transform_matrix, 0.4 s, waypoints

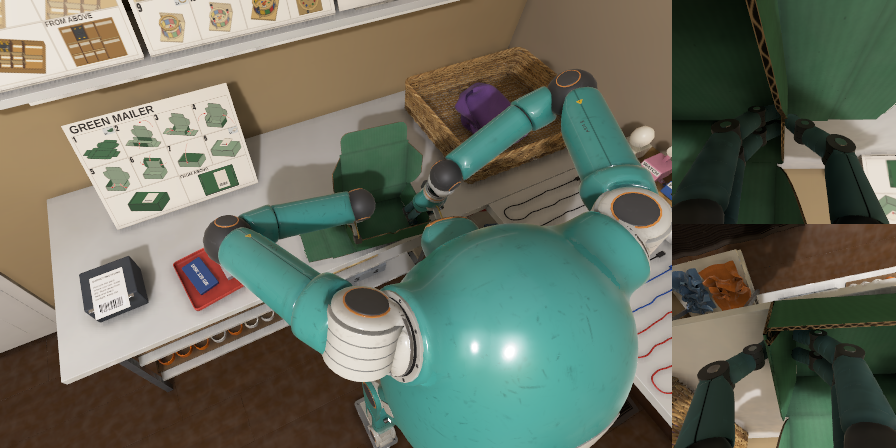R 382 -125 36, 21 -3 -98, 8 100 -2, 16, tips 0 -18 143, 12 16 146, -12 15 144. L 454 76 36, 47 -7 -88, 15 99 0, 0, tips 0 8 145, 12 -10 146, -12 -9 146. Base. Camera -119 346 936, 52 -22 -83, -37 -93 2
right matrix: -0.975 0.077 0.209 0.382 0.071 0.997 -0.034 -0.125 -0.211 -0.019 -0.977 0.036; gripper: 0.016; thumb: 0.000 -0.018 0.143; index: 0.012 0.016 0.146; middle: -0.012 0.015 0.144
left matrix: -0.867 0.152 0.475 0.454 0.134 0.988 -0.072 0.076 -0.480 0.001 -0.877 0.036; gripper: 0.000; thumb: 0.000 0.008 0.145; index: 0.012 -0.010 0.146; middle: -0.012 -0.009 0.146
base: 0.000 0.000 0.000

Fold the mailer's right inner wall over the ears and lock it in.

right matrix: -0.975 0.077 0.207 0.382 0.072 0.997 -0.033 -0.124 -0.209 -0.017 -0.978 0.034; gripper: 0.000; thumb: 0.000 0.000 0.137; index: 0.012 -0.001 0.140; middle: -0.012 0.008 0.142
left matrix: -0.869 0.152 0.471 0.455 0.135 0.988 -0.070 0.078 -0.476 0.003 -0.879 0.042; gripper: 0.028; thumb: 0.000 0.024 0.145; index: 0.012 -0.022 0.146; middle: -0.012 -0.022 0.146
